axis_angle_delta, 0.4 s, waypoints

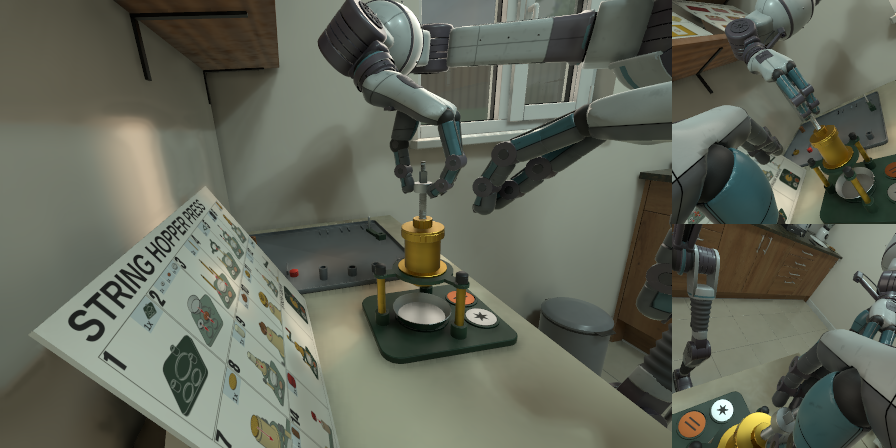R 595 -30 254, 0 0 -100, -67 74 -1, 30, tips 21 33 154, 34 83 155, 9 83 154. L 535 192 235, 26 -36 -90, -51 73 -45, 119, tips 21 14 152, 30 -130 154, 6 -130 154. Base. Camera 742 435 344, -1 -95 -30, -100 4 -7

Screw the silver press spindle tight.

right position: 0.0 0.0 0.0; rotation: -0.12 0.05 -0.99 1.1; gripper: 1.8; thumb: 0.0 0.6 0.0; index: 0.0 -0.6 0.0; middle: 0.0 -0.5 0.0
left position: 0.0 0.0 0.0; thumb: 0.0 0.0 0.0; index: 0.0 0.0 0.0; middle: 0.0 0.0 0.0
base: 0.0 0.0 0.0
